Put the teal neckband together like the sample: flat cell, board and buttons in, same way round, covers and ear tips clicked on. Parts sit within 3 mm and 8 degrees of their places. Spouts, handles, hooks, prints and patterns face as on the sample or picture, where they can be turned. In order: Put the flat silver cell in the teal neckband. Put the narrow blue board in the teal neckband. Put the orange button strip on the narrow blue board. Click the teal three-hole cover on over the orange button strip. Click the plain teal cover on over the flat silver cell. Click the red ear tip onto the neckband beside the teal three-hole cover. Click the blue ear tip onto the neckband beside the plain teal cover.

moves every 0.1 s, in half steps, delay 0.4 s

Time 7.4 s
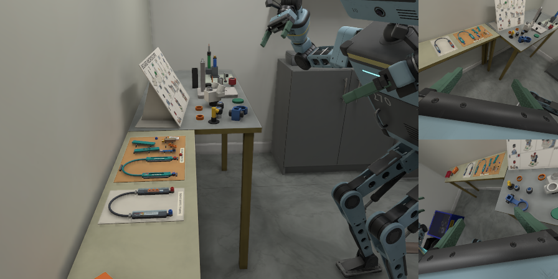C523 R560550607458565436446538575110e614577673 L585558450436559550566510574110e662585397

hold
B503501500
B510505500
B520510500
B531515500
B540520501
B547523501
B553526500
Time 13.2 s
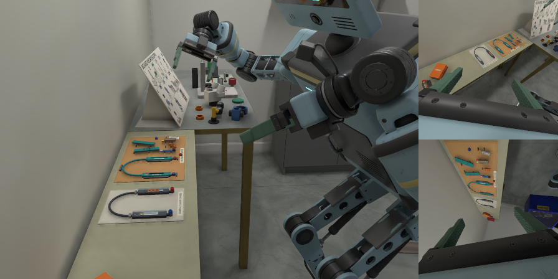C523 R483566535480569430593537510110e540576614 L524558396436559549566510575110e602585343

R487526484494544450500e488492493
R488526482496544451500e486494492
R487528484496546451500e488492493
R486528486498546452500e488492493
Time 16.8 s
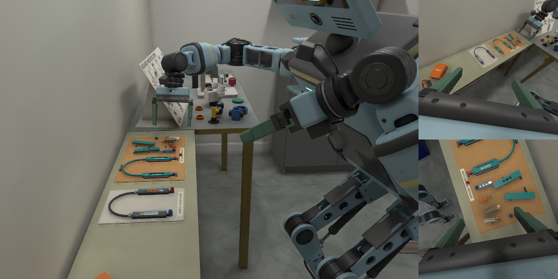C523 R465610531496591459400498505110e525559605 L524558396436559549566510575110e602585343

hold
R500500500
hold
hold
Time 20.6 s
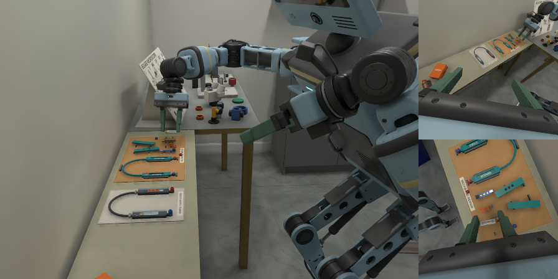C523 R465613521496590456400499506042e521560601 L524558396436559549566510574110e602584343

R492504396472492500500
R492504396472492500500
R494502401472492500500e474534440
R494504412477494499500e479532444
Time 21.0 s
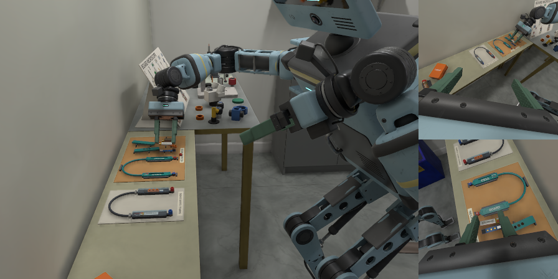C523 R464613498500579438400499499042e514564591 L524558396436559549566510574110e602585343

R495514442485496500500e488528461
R498526471491498501500
R497516492496500500500
hold
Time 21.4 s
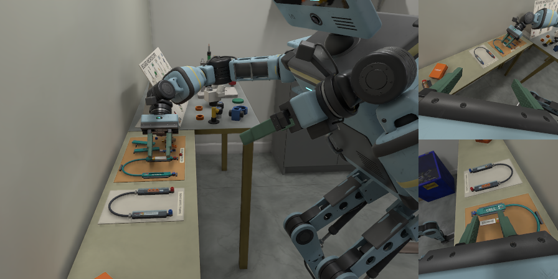C523 R462614476505564423400499493042e507572579 L524558396436559549566510575110e602584343

hold
hold
R498506499
R496512499498500499500
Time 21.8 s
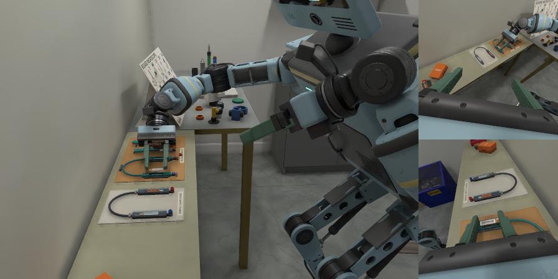C523 R462618467506558419400498491042e506577573 L524558396436559549566510574110e602585343

R498514499
R500512500
hold
R500502500
R500502500
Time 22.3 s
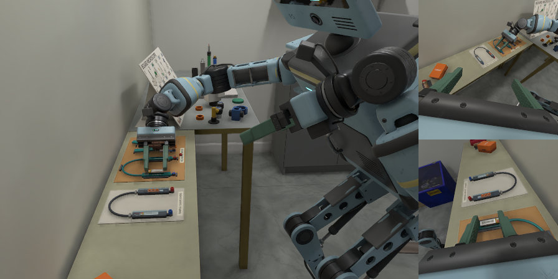C523 R461619467507557418400499491042e506578572 L524558396436559549566510575110e602585343

hold
hold
hold
R500500500500500500510
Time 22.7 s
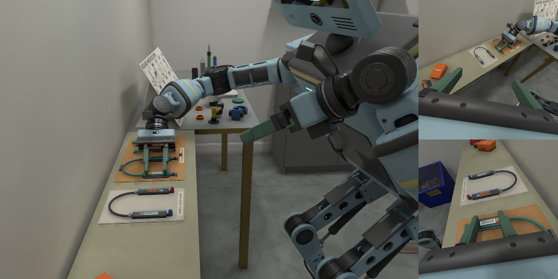C523 R461620467507557418400499491042e506579572 L524558396436559549566510575110e602585343

R500500500500500500506
hold
hold
hold
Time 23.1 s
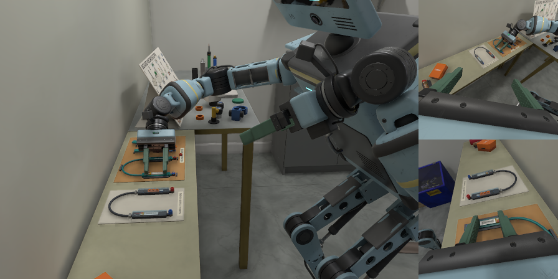C523 R461621467507557418400499491042e506579572 L524558396436559549566510574110e602585343

hold
hold
hold
R500484500
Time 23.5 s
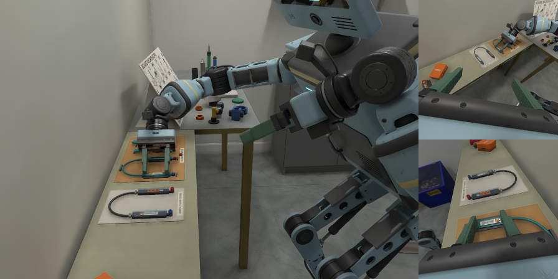C523 R461621467507557418400499491048e506579572 L524558396436559549566510574110e602585343

R500468504500500500512
R503456525504500501500
R506458550508500501500
R507474574511502500500
R509494592513502499500e529474563
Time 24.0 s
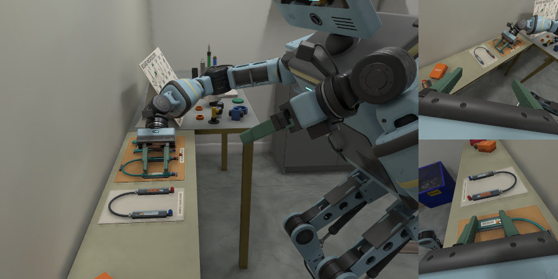C523 R461618467507557418400499491048e506579572 L524558396436559549566510574110e602585343

R509504601514500501500e531474562
R508504600514500501500
R508506594515500500500
R507508585513500501500
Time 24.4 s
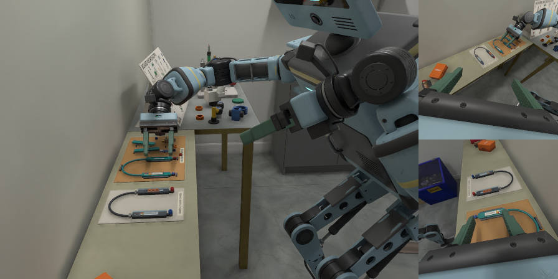C523 R462612479505562422400499492060e508573580 L524558396436559549566510574110e602585343

R506516556508500501500
R502524527504500500500
R500518506
R499508502
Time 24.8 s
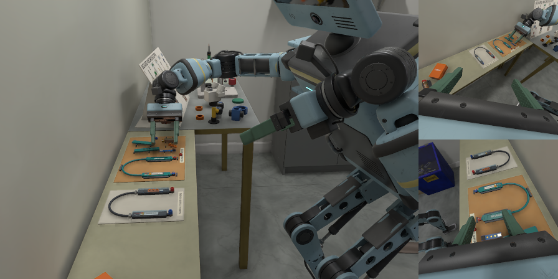C523 R464613500505570429400499492060e515569593 L524558396436559549566510574110e602584343

hold
hold
R500510500
R500520500500498500500
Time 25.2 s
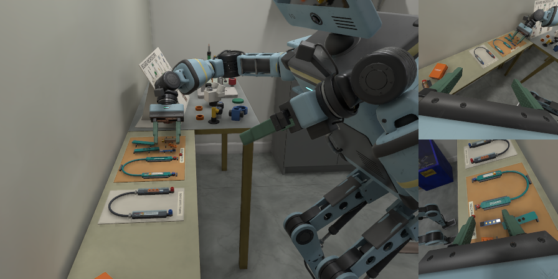C523 R464616506505572431400499492060e518569597 L524558396436559549566510575110e602584343

R500524500
R500518500
R500510500
hold
hold
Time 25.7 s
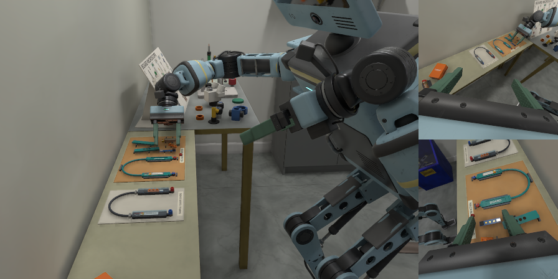C523 R465618506505572431400499492060e518570597 L524558396436559549566510574110e602584343

R501500498500500500492
hold
hold
R500500500500500500492
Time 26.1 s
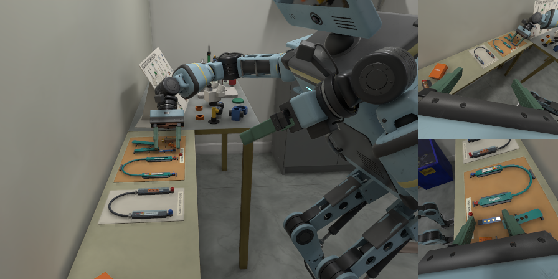C523 R464621506505572431400499491060e518571596 L524558396436559549566510575110e602584343

hold
R500500500500500500492
hold
hold
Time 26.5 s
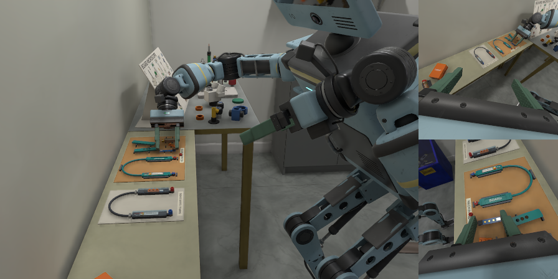C523 R465621506505572431400499491051e518571596 L524558396436559549566510575110e602584343

R500482500502498501500
R500466500506494500500
R501462498518480503492e475470475
R500472496520474504500e470470467
R499486497512484503492
hold
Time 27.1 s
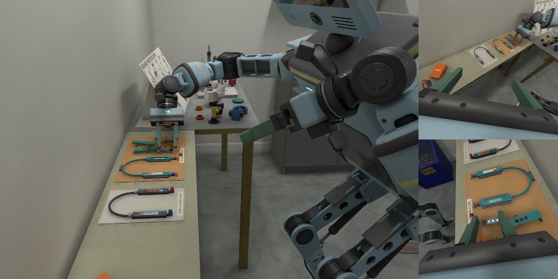C523 R464618506506573432400498490043e518571596 L524558396436559549566510574110e602584343

R499502502500500500492
hold
R500500500500500500492
R500500500
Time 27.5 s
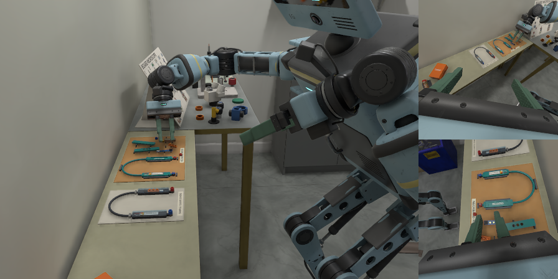C523 R464614506513580441403498477027e514566592 L524558396436559549566510575110e602584343

R500500500500500500496
hold
R500500500500500500516
R500500500504492501500
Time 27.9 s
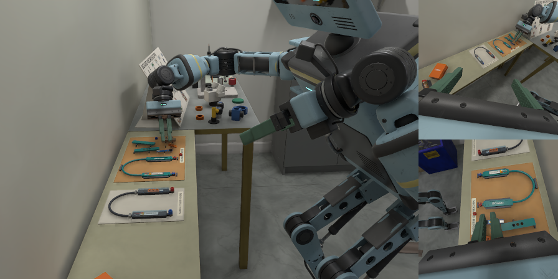C523 R464614506513580441403499477011e514566591 L524558396436559549566510575110e602584343

R499502502507482503500
R497504501513468505500
R496504500519454507500
R496504500520446510500
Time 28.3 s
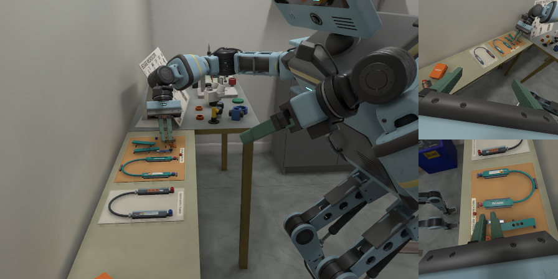C523 R464614506513580441403498477018e514566591 L524558396436559549566510574110e602584343

R497506503521444513500
R497506503519444516500e476482452
R497506503519442518500
R497506503516442519500
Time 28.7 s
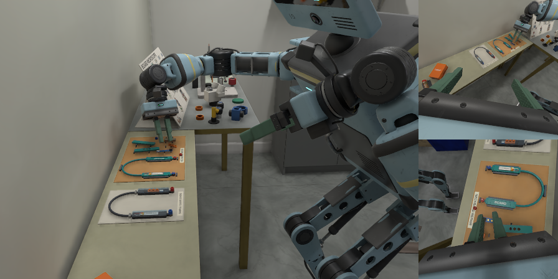C523 R464615506523586455413498451019e509565584 L524558396436559549566510575110e602584343

R497506501513444520500
R497506503511444522500
R497506503510442523500e497484490
R495506502507444525500
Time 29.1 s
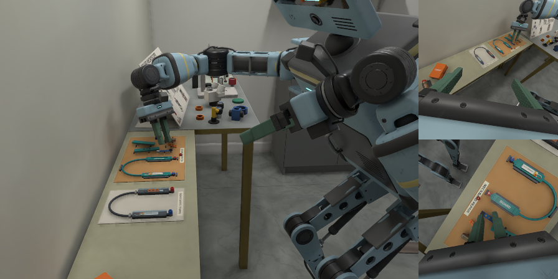C523 R463616507527594479442498418019e504562574 L524558396436559549566510575110e602585343

R497506501504450523500
R499506504502460516500
R497502501500472511500
R498500499500486506500
